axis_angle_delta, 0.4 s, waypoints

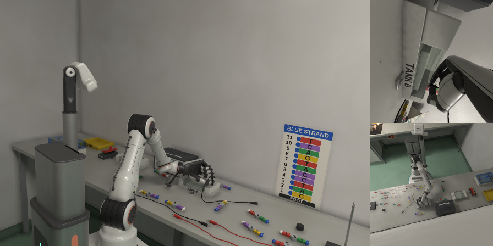R 685 20 73, 26 -91 -31, 96 24 11, 0, tips 18 52 153, 26 81 157, 9 64 89, -14 61 79, -32 59 72. Base. Camera -521 -884 720, 71 68 -21, 70 -71 7

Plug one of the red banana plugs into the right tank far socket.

position: -0.5 2.2 1.7; rotation: 0.94 0.31 -0.13 5.6; gripper: 1.2; thumb: 0.4 -0.9 0.0; index: -0.1 1.0 -0.1; middle: 0.0 -0.1 0.9; ring: 0.0 -0.4 0.7; little: 0.1 -0.2 0.7
base: 0.0 0.0 0.0
